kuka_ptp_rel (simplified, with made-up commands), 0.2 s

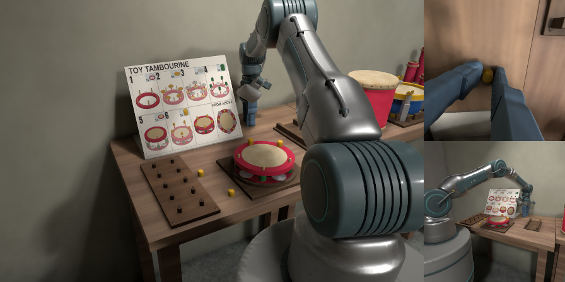R joints 11 61 57 -1 68 -96, 720 -133 14, -10 1 -99, -99 8 10, 19. Torso joints 45. Camera -230 273 491, 85 -23 -48, -27 -96 -1

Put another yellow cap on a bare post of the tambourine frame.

PTP_REL {A1 0.01, A2 0.49, A3 -0.51, A4 0.01, A5 0.11, A6 -0.02}
